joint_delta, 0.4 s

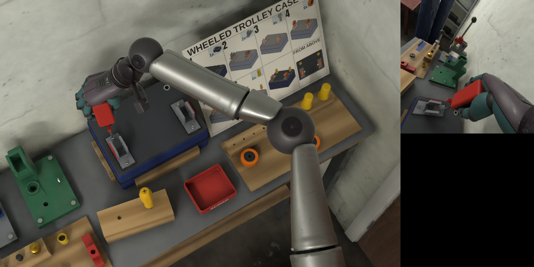R joints 0 75 82 51 -46 62 -49, 608 402 1041, 3 7 -100, -5 100 7, 37, tips 15 20 126, 26 70 125, 5 73 124, -12 84 122, -28 85 110. Torso joints 715. Base. Camera -82 262 2330, 42 -6 -91, -17 -99 -1

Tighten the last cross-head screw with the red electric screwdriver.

R499509495500499492495485t504526495i498488497m500488496r500500500l500500500 B500500500
